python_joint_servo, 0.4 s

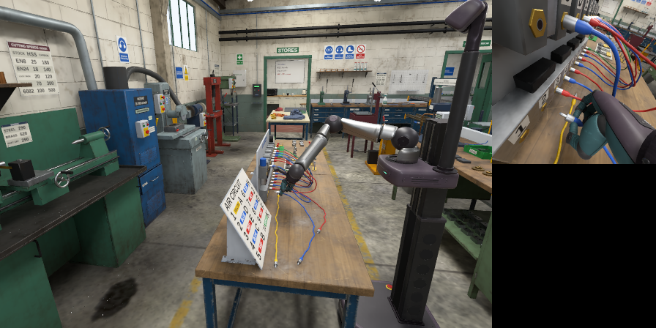R joints 27 83 50 80 67 -74 -18, 656 -77 57, 36 -1 -93, -3 -100 0, 1, tips 18 35 106, 18 57 108, 7 45 63, -10 43 55, -22 42 50. Torso joints 880. Base. Camera 632 1364 709, 14 -94 -31, -99 -15 -2
arm.servo_j([0.465, 1.444, 0.866, 1.390, 1.173, -1.295, -0.314])
arm.gripper.move(0.001)
arm.move_thumb(0.018, 0.035, 0.106)
arm.move_index(0.018, 0.057, 0.108)
arm.move_middle(0.007, 0.045, 0.063)
arm.move_ring(-0.010, 0.043, 0.055)
arm.move_little(-0.022, 0.042, 0.050)
torso.move(0.880)
base.move(0.000, 0.000, 0.000)

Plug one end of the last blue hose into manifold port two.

arm.servo_j([0.436, 1.472, 0.863, 1.299, 1.181, -1.273, -0.361])
arm.gripper.move(0.000)
arm.move_thumb(0.020, 0.056, 0.093)
arm.move_index(0.023, 0.038, 0.094)
